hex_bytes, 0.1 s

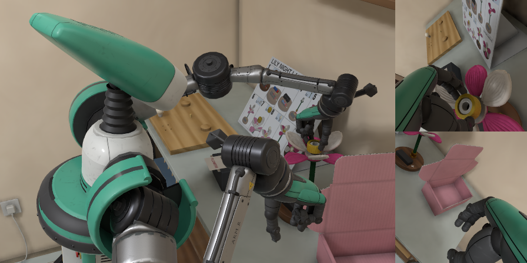R 135 514 592, 0 100 -1, 81 1 59, 37, tips 15 21 124, 24 73 126, 6 73 126, -10 40 66, -21 39 60. L 301 617 1059, 0 100 -1, 41 -1 -91, 36, tips 15 -22 124, 23 -73 125, 6 -72 125, -10 -41 64, -21 -39 58. Base. Camera 1649, -2 47 88, 100 4 0

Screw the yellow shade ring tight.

8008008008008008009CA8008008008008008008008008008008008008008008008008008008017FE8C8CAB8007F47FF80080E8008008107FF8008007F0800800800800800800
